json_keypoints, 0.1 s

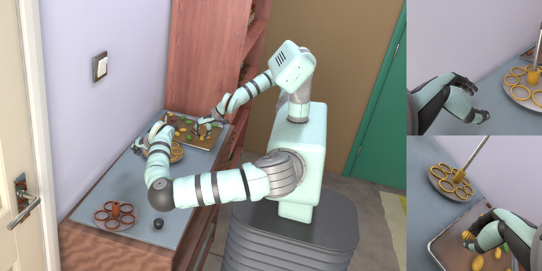R 418 -362 56, -1 1 -100, 100 8 -1, 16, tips 13 24 105, 17 51 106, 3 53 106. L 550 -38 115, -5 -39 -92, -99 11 1, 45, tips 13 -10 104, 18 -68 106, 4 -68 105. Base. Camera 94 1142 948, 18 -85 -50, -95 -27 12
{"right": {"points": [418.6, -362.5, 175.9, 400.2, -363.2, 56.0, 435.8, -360.3, 55.9], "thumb": [12.5, 23.6, 104.7], "index": [17.3, 51.4, 105.6], "middle": [3.3, 52.6, 105.6]}, "left": {"points": [555.7, 9.0, 225.0, 517.5, -34.6, 115.0, 582.1, -41.8, 114.6], "thumb": [12.9, -10.3, 104.4], "index": [18.1, -67.9, 105.6], "middle": [3.8, -67.9, 105.0]}, "base": [0.0, 0.0, 0.000]}

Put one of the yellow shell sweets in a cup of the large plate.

{"right": {"points": [418.6, -362.3, 176.3, 407.4, -362.5, 56.3, 428.4, -360.8, 56.2], "thumb": [13.5, 31.6, 102.7], "index": [17.9, 46.1, 104.3], "middle": [3.4, 49.9, 104.7]}, "left": {"points": [552.8, 63.8, 224.8, 517.4, 18.7, 114.5, 582.6, 16.1, 113.9], "thumb": [12.9, -10.4, 104.4], "index": [18.1, -68.6, 104.8]}, "base": [0.0, -0.1, 0.000]}
